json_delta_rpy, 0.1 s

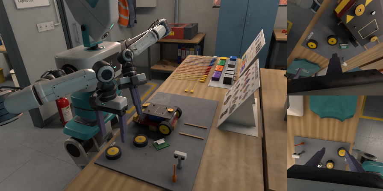R 341 -296 177, 0 0 -100, -100 1 0, 84. L 353 -100 172, 38 -32 -87, 60 80 -3, 0. Base. Camera 732 -789 658, -41 79 -46, 90 43 -5

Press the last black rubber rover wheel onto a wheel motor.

{"left": {"position": {"x": -0.2, "y": -0.2, "z": -0.8}}}
